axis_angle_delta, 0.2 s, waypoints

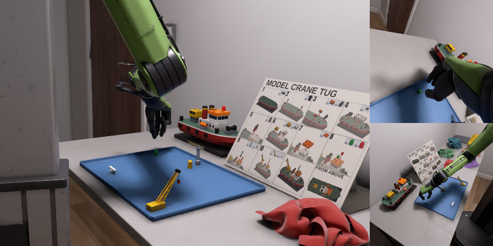R 435 -390 79, 0 -3 -100, 80 -60 2, 16, tips 15 31 124, 24 62 125, 6 62 125, -10 40 66. Base. Camera -816 -159 397, 95 -24 -22, -24 -97 2

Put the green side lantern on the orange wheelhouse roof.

position: 0.1 0.2 0.6; gripper: 1.4; thumb: 0.0 0.2 0.0; index: 0.0 -0.1 0.0; middle: 0.0 0.0 0.0; ring: 0.0 0.0 -0.1
base: 0.0 0.0 0.0
